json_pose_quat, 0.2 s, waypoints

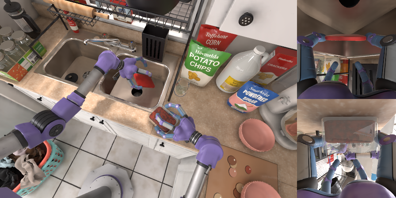R 639 -227 1001, 32 89 -33, -59 46 67, 102, tips 0 -75 178, 88 3 178, 0 47 176, -48 0 176. L 864 7 939, 46 -52 -72, 12 84 -53, 124, tips 0 86 179, 88 -6 179, 0 -58 177, -58 0 177. Camera 372 -249 1714, 40 17 -90, 43 -90 2
{"right": {"position": [0.639, -0.227, 1.001], "rotation": [0.311, -0.178, 0.796, 0.488], "gripper": 0.102, "thumb": [0.000, -0.075, 0.178], "index": [0.088, 0.003, 0.178], "middle": [0.000, 0.047, 0.176], "ring": [-0.048, 0.000, 0.176]}, "left": {"position": [0.864, 0.007, 0.939], "rotation": [0.245, -0.008, 0.927, -0.283], "gripper": 0.124, "thumb": [0.000, 0.086, 0.179], "index": [0.088, -0.006, 0.179], "middle": [0.000, -0.058, 0.177], "ring": [-0.058, 0.000, 0.177]}}

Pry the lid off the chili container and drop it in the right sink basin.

{"right": {"position": [0.639, -0.227, 1.002], "gripper": 0.087, "thumb": [0.000, -0.067, 0.178], "index": [0.073, -0.004, 0.179], "middle": [0.000, 0.046, 0.176], "ring": [-0.047, 0.000, 0.176]}, "left": {"position": [0.871, 0.010, 0.906], "rotation": [0.252, -0.057, 0.935, -0.243], "gripper": 0.109, "thumb": [0.001, 0.077, 0.179], "index": [0.074, 0.003, 0.180], "middle": [0.000, -0.057, 0.177], "ring": [-0.057, 0.000, 0.177]}}
